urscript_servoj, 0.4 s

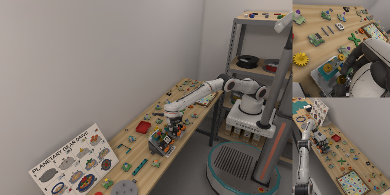R joints -62 58 47 -71 124 88, 474 527 68, -1 0 -100, 38 -93 0, 14, tips 20 41 154, 25 89 157, 9 63 93, -14 58 83, -31 57 75. Torso joints 504. Base. Camera -60 1421 1004, 54 -65 -54, -80 -60 -8
servoj([-1.0762, 1.0099, 0.8209, -1.2315, 2.1561, 1.5340])
rq_move(229)
set_thumb([0.020, 0.041, 0.154])
set_index([0.025, 0.089, 0.157])
set_middle([0.009, 0.063, 0.093])
set_ring([-0.014, 0.058, 0.083])
set_little([-0.031, 0.057, 0.075])
set_torso([0.504])
set_base([0.000, 0.000, 0.0000])

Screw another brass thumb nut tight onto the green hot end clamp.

servoj([-1.0852, 0.9399, 0.9441, -1.1865, 1.9997, 1.5469])
rq_move(234)
set_thumb([0.023, 0.044, 0.155])
set_middle([0.009, 0.063, 0.103])
set_ring([-0.014, 0.057, 0.089])
set_little([-0.030, 0.056, 0.081])
set_base([0.000, 0.000, -0.0004])
